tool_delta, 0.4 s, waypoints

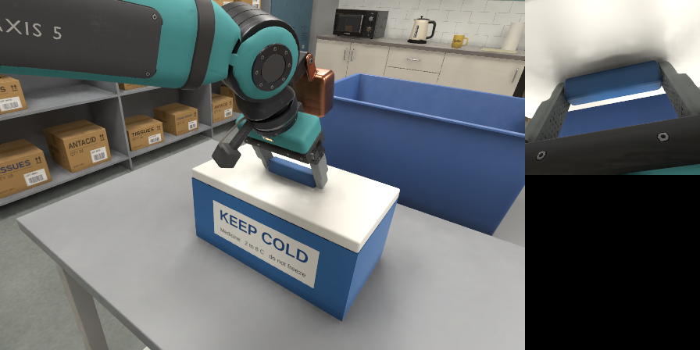R 60 236 457, 32 84 43, -80 0 60, 90. Camera 399, 2 48 88, 100 -4 0

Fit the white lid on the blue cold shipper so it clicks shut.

R495499484500499500520
